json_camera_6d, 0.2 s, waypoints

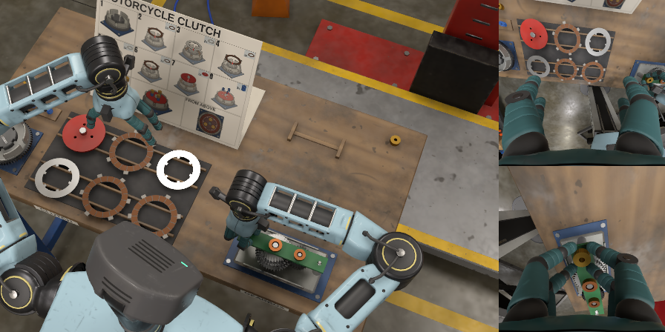R -7 147 1456, -1 44 90, 56 -74 37, 13, tips 19 -14 131, 19 14 131, -19 14 131, -19 -15 131. L -256 -85 1330, -1 44 90, 96 26 -12, 112, tips 19 66 131, 19 -66 131, -19 -66 131, -19 66 131. Base. Camera 1466, 1 -44 -90
{"right": {"position": [-0.007, 0.147, 1.456], "rotation": [-0.826, -0.509, 0.243, 0.564, -0.739, 0.368], "gripper": 0.013, "thumb": [0.019, -0.014, 0.131], "index": [0.019, 0.014, 0.131], "middle": [-0.019, 0.014, 0.131], "ring": [-0.019, -0.015, 0.131]}, "left": {"position": [-0.256, -0.085, 1.330], "rotation": [0.288, -0.858, 0.425, 0.958, 0.262, -0.119], "gripper": 0.112, "thumb": [0.019, 0.066, 0.131], "index": [0.019, -0.066, 0.131], "middle": [-0.019, -0.066, 0.131], "ring": [-0.019, 0.066, 0.131]}, "base": [0.000, 0.000, 0.000]}

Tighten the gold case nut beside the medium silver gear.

{"right": {"position": [-0.008, 0.147, 1.456], "rotation": [-1.000, 0.006, -0.014, -0.011, -0.898, 0.440], "gripper": 0.012, "thumb": [0.019, -0.012, 0.131], "index": [0.019, 0.012, 0.131], "middle": [-0.019, 0.012, 0.131], "ring": [-0.019, -0.012, 0.131]}, "left": {"position": [-0.255, -0.085, 1.330], "rotation": [0.288, -0.858, 0.425, 0.958, 0.262, -0.119], "gripper": 0.112, "thumb": [0.019, 0.066, 0.131], "index": [0.019, -0.066, 0.131], "middle": [-0.019, -0.066, 0.131], "ring": [-0.019, 0.066, 0.131]}, "base": [0.000, 0.000, 0.000]}
